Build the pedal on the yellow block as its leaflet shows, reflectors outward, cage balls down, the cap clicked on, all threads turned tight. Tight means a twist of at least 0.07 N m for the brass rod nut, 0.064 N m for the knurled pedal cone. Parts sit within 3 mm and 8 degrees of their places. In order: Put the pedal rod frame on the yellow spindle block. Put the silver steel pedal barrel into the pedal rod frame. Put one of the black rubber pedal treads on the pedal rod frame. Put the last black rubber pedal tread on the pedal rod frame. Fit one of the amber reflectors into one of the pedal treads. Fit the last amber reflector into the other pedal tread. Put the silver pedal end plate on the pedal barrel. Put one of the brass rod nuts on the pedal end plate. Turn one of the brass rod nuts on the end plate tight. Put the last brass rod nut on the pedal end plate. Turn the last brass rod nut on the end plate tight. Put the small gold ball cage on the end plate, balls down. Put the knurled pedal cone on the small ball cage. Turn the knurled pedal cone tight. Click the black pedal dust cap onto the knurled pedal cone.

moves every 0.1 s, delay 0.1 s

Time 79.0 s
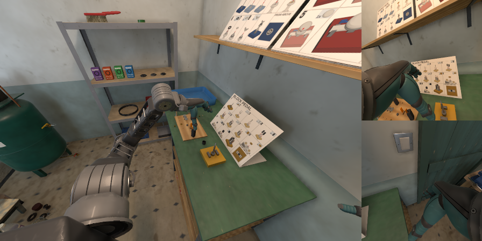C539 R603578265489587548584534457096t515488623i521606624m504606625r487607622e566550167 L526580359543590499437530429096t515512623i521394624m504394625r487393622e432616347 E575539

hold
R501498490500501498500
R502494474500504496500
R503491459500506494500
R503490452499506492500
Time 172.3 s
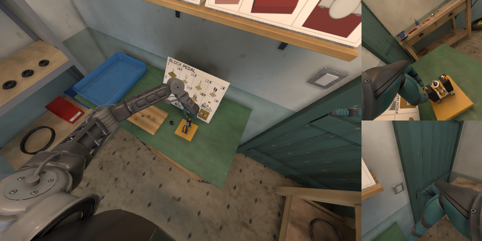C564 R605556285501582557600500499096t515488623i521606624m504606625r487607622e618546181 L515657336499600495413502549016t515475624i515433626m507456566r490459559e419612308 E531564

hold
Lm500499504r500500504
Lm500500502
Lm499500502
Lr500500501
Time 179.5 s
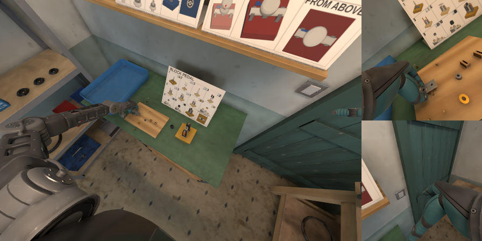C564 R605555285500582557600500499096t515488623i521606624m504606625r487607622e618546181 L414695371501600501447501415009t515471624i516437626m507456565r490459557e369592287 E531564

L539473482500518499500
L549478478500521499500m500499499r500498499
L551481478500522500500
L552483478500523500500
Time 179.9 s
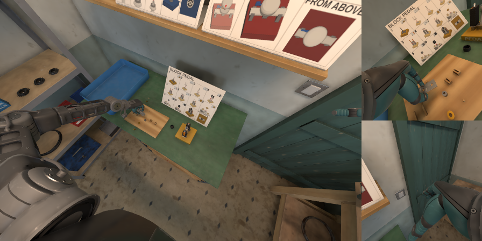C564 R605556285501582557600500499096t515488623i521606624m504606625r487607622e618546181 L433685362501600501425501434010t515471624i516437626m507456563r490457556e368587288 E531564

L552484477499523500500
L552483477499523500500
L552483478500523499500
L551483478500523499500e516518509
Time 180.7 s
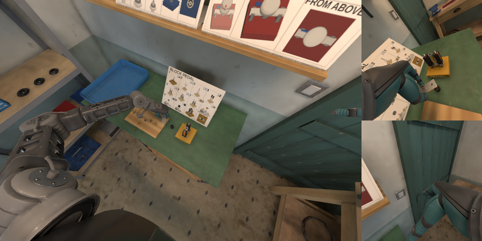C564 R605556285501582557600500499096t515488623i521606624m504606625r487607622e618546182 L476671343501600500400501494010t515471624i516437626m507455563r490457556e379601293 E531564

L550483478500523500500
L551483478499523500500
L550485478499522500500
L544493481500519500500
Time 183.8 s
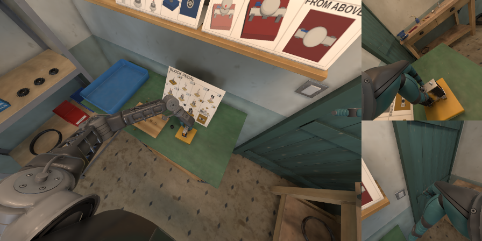C564 R605556285501582557600500499096t515488623i521606624m504606625r487607622e618546181 L510676328502600500411502545011t515472625i516436626m507455563r490457556e411618301 E531564

Lt500507499i500492499m500500502r500501502
Lt500505500m500500506r500502506
Li500496500m500502507r500503507
Li499499500m499501507r500502506
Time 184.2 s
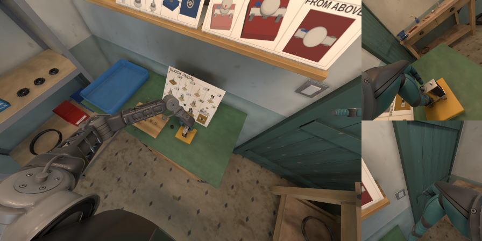C564 R605556285501582557600500499096t515488623i521606624m504606625r487607622e618546181 L510676328502600500411502545021t515478624i516428625m507456567r490459560e411618301 E531564

Lt500499500m499500505r500501504
Li500501500r500500503
Li500501500
Lm500500501
hold
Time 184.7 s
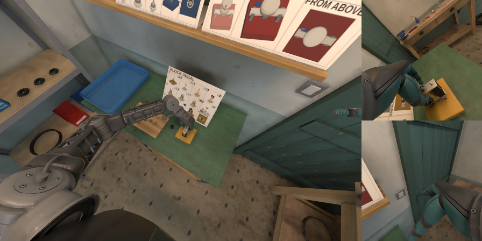C564 R605556285501582557600500499096t515488623i521606624m504606625r487607622e618546181 L510676328502600500411502545020t515478624i515428626m506456573r490460566e411618301 E531564

L500492500
L499476500e494490507
L488471502500499500500
L469481504500497500500
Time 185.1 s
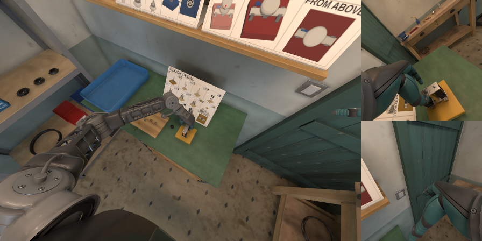C564 R605555285501582557600500499096t515488623i521606624m504606625r487607622e618546181 L509668328502600501411502545020t515478624i515428625m506457574r490460566e407615303 E531564

L455496503499495500500
L450507503499495500500
L450512504499495500500
L449513505499495501500
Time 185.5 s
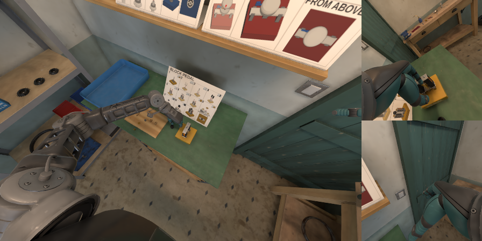C564 R605555285500582557600500499096t515488623i521606624m504606625r487607622e618546181 L491669330502600500408502539020t515478624i515428625m506457574r490460566e394610299 E531564

L448514505500495501500
L449514505500495500500
L449514504500495500500
L449513505500494501500
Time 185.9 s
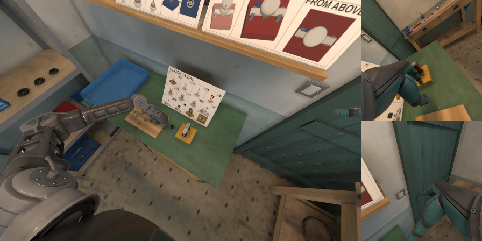C564 R605555285500582557600500499096t515488623i521606624m504606625r487607622e618546181 L465675332502600500405502531020t515478624i515428625m506457574r490460566e376598291 E531564

L449513505500494501500
L449514504500495500500
L449514504499495500500
L449513505499495501500
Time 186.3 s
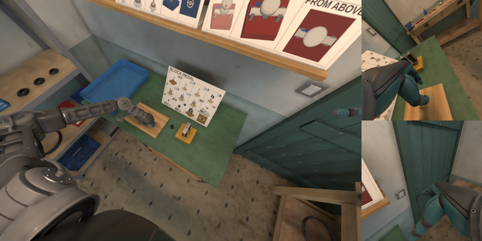C564 R605555285500582557600500499096t515488623i521606624m504606625r487607622e618546181 L443681334501600500403501523020t515478624i515428625m506457574r490460566e368587288 E531564

L449513505500495501500
L449514504500495500500
L454516504500495500500
L463521503500496501500
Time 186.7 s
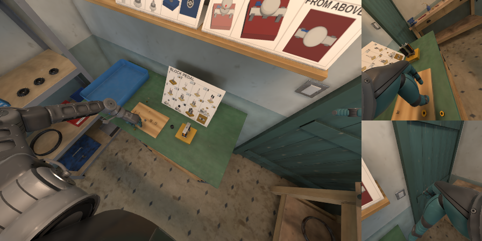C564 R605556285500582557600500499096t515488623i521606624m504606625r487607622e618546181 L421687336501600500401501515020t515478624i515428625m506457574r490460566e365579286 E531564

L476525502e501515495
L489526500500499500500e504523496
L497520501
hold
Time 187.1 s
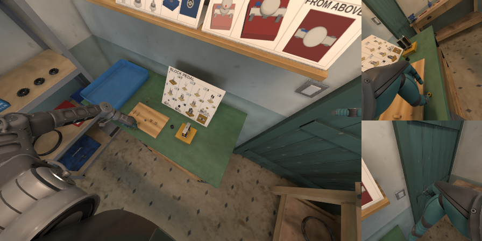C564 R605556285501582557600500499096t515488623i521606624m504606625r487607622e618546181 L415698337501600500401501513020t515478624i515428625m506457574r490460566e366588284 E531564

L500502500
hold
hold
hold
L500507501t500495500i500505500
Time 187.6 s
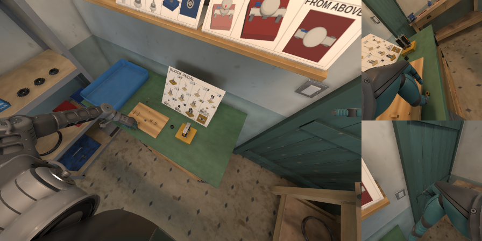C564 R605556285501582557600500499096t515488623i521606624m504606625r487607622e618546181 L415698337501600500401501513020t515478624i515428625m506457574r490460566e366588284 E531564

L500514502501501500500
L501516501t500495500i500505500
L500514501t500497499i500504499
L500509501t500501500i500501500
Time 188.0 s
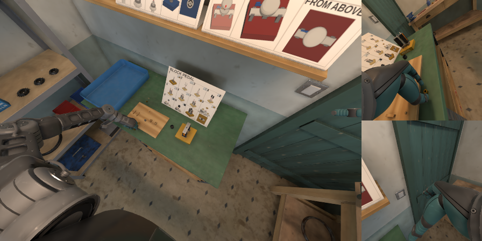C564 R605556285501582557600500499096t515488623i521606624m504606625r487607622e618546181 L415704337501600501401501514012t515472624i515433626m506457574r490460566e368595283 E531564

L500503500t500497499i500505499
Lt500492498i501508498m500500497r500500498
Lt500489497i501511497r500500497
Lt500499501i500501501m500500501r500500501
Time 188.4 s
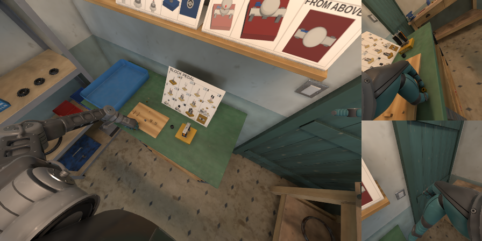C564 R605556285501582557600500499096t515488623i521606624m504606625r487607622e618546181 L414705337501600501401501514004t515467623i516440624m506457572r490460565e369596283 E531564

Lt500507502i499494502
Lt500502501i500498501r500500502
Lt501493498i501507498m500500498r500500498
Lt501490497i501510497m500500497r500500497
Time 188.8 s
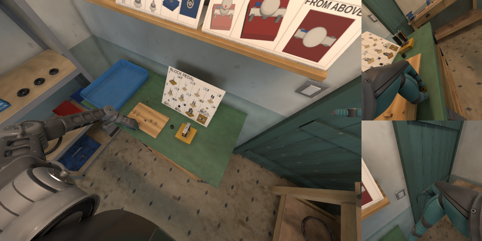C564 R605556285501582557600500499096t515488623i521606624m504606625r487607622e618546181 L415705337501600501401501514006t515469624i516438625m506457574r490460566e368596283 E531564

Lt500498501i500502501m500500501r500500501
Lt499502501i499498501r500500502
Lt500497500i501503499m500499500r500499500
Lt500493498i501507497m500500497r500500497
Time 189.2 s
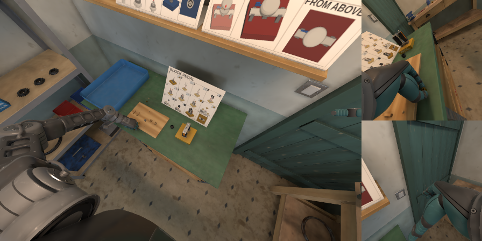C564 R605556285501582557600500499096t515488623i521606624m504606625r487607622e618546181 L414705337501600501401501514002t515466624i516441625m506457574r490460566e368596283 E531564

Lt500490497i501509497r500500497
Lm500500497r500500497
Lt501491498m500500497r500500497
Lm500500497
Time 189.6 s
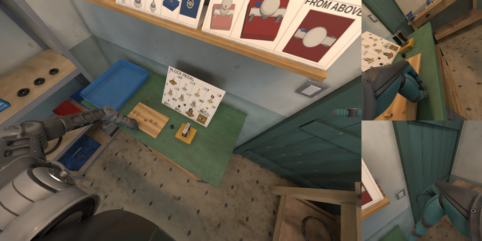C564 R605556285501582557600500499096t515488623i521606624m504606625r487607622e618546181 L414705337501600501401501514000t515464624i516443624m506456571r490460562e368596283 E531564

L500498500m500500497r500500497
L502485500m500500497
L506471499
L519467497500502500500m500500497r500499498
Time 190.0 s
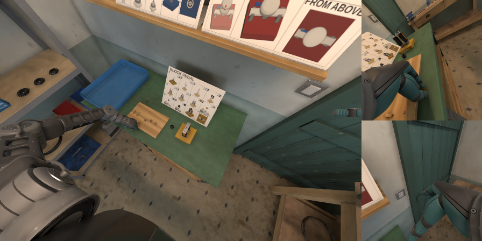C564 R605556285501582557600500499096t515488623i521606624m504606625r487607622e618546181 L415701337501600501401500514000t515464624i516443625m506456566r490460558e366590284 E531564

L534470494500504500500
L545476492499505500500
L548480492499505500500m500499498r500499499
L549482492500505500500
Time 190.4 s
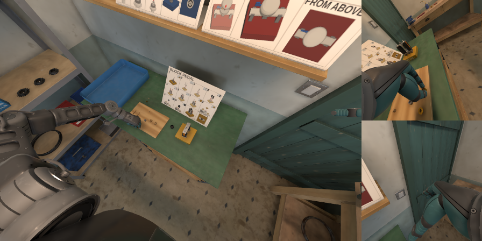C564 R605556285501582557600500499096t515488623i521606624m504606625r487607622e618546181 L428690335500600501402500519000t515464624i516443625m506456564r490459557e366584286 E531564

L548483492500505499500
L548482492500505499500
L549482492500505500500
L549482492500505500500
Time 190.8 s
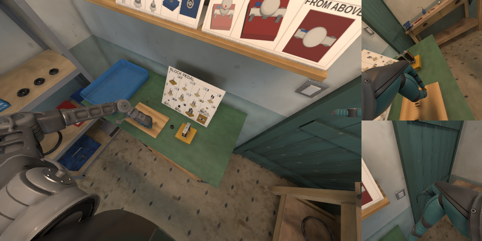C564 R605556285501582557600500499096t515488623i521606624m504606625r487607622e618546181 L452681331500600501404500527000t515464624i516443625m506455562r490458556e371592289 E531564

L549482492500505500500e519521511
L548482492500505500500e522520513
L548482493500505499500
L548482492499505499500
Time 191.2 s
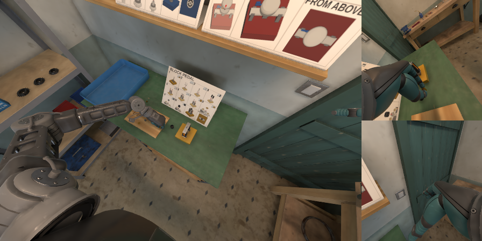C564 R605556285501582557600500499096t515488623i521606624m504606625r487607622e618546181 L473673328500600501406500534000t515464624i516443625m506455562r490458556e380601294 E531564

L548483492500505500500
L548483492500505500500
L548484492500505500500
L544491493500505500500
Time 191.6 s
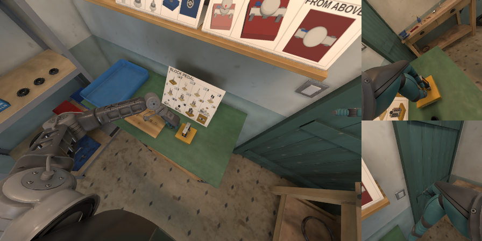C564 R605556285501582557600500499096t515488623i521606624m504606625r487607622e618546182 L494665324500600500409500541000t515464624i516443625m506455562r490458556e395610300 E531564

L537499494500504500500
L522512496
L509520498
L501515499t502492497i501507498r500499500
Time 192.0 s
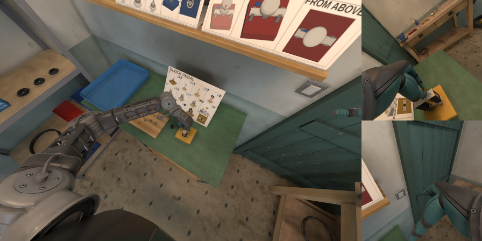C564 R605555285501582557600500499096t515488623i521606624m504606625r487607622e618546181 L507666322500600500411500545000t515464624i516443625m506455562r490458556e405614302 E531564

hold
hold
hold
hold
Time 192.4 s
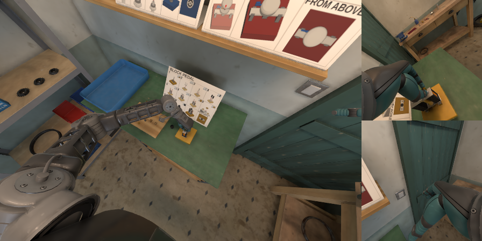C564 R605556285501582557600500499096t515488623i521606624m504606625r487607622e618546181 L507670322500600500411500545000t516463623i516442625m506455562r490457556e405616301 E531564

L500501500500501498500
L499504501499501496500
L497505501499500496500
L498505501499500497500
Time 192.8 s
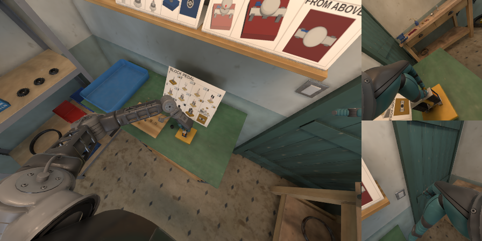C564 R605556285500582557600500499096t515488623i521606624m504606625r487607622e618546181 L507671322504600499411504546000t516463623i516442625m506455562r490457556e404616300 E531564

L500504500
L501504500
L500500500
hold
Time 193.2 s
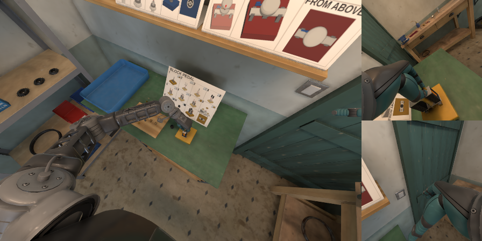C564 R605556285501582557600500499096t515488623i521606624m504606625r487607622e618546181 L507673322506600499411506546000t516464623i516442625m506455562r490457556e404617299 E531564

hold
hold
hold
hold
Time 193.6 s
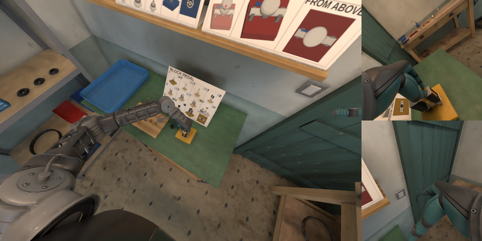C564 R605556285501582557600500499096t515488623i521606624m504606625r487607622e618546181 L507672322506600499411506546000t516464623i516442625m506455562r490457556e404617299 E531564

L500497499
L500495499500499501500
L500496500
L500499500500500500500
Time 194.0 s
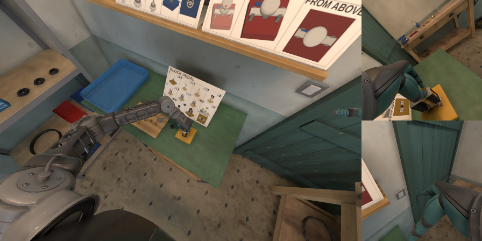C564 R605556285501582557600500499096t515488623i521606624m504606625r487607622e618546181 L507671322505600499411505546000t516464623i516442625m506455562r490457556e404616300 E531564

hold
hold
Lt500493498i502509497
hold
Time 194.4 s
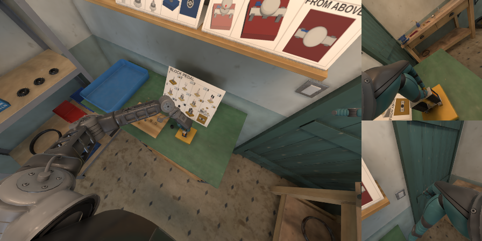C564 R605556285501582557600500499096t515488623i521606624m504606625r487607622e618546181 L507670322505600499411505546000t516464623i516442625m506455562r490457556e404616300 E531564

L500502500
L500505500
L500506500
L500505500
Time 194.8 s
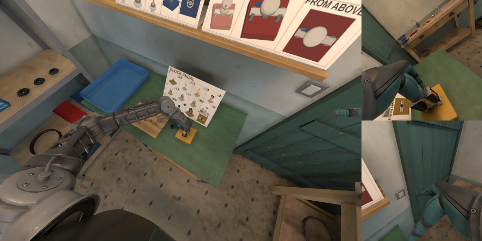C564 R605556285501582557600500499096t515488623i521606624m504606625r487607622e618546181 L507672322505600499411505546000t515464624i517443625m506455562r490457556e404617299 E531564

L500504500
hold
hold
hold
